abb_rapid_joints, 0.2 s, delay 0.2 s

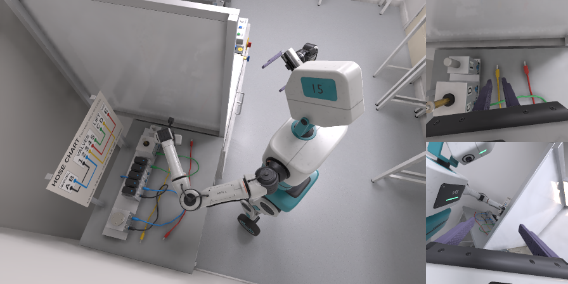R joints 29 32 25 123 -58 92 -43, 341 -171 353, 11 99 -7, 92 -8 39, 128. L joints 73 59 -66 87 -95 80 -25, 565 337 73, 27 -20 -94, -75 -65 -7, 28. Torso joints 390. Base. Camera 8 609 1243, 30 -33 -89, -72 -69 1
T_ROB_R: MoveAbsJ [29.2,31.5,24.8,123.1,-58.3,92.3,-43.3], vmax, fine, tool0;
T_ROB_R: g_MoveTo 128.0;
T_ROB_L: MoveAbsJ [73.5,59.3,-66.1,87.0,-94.8,79.8,-24.5], vmax, fine, tool0;
T_ROB_L: g_MoveTo 28.4;
Set_torso [390.0];
Set_base [0.0,0.0,0.0];

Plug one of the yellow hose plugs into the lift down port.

T_ROB_L: MoveAbsJ [72.2,57.3,-66.2,84.0,-93.8,78.2,-31.5], vmax, fine, tool0;
